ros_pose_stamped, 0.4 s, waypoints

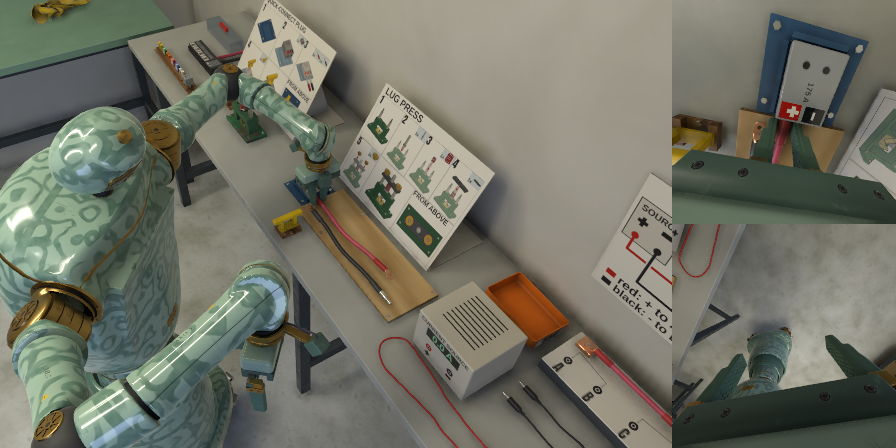R 457 -247 278, 0 0 -100, 0 -100 0, 110. L 422 419 16, 1 0 -100, 75 66 1, 21. Base. Camera 606 -683 1112, -8 68 -73, 99 15 3
right_pose: {position: {x: 0.4570, y: -0.2473, z: 0.2777}, orientation: {x: 1.000, y: 0.000, z: -0.001, w: 0.000}}
right_gripper: {position: 0.1100}
left_pose: {position: {x: 0.4223, y: 0.4186, z: 0.0157}, orientation: {x: 0.413, y: 0.911, z: 0.001, w: 0.006}}
left_gripper: {position: 0.0214}
base: {forward: 0.0000, left: 0.0000, turn_left: 0.000}

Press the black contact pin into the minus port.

right_pose: {position: {x: 0.4570, y: -0.2472, z: 0.2777}, orientation: {x: 1.000, y: 0.000, z: 0.000, w: 0.000}}
left_pose: {position: {x: 0.4232, y: 0.4167, z: 0.0290}, orientation: {x: 0.425, y: 0.905, z: 0.001, w: 0.006}}
base: {forward: -0.0001, left: 0.0001, turn_left: 0.000}
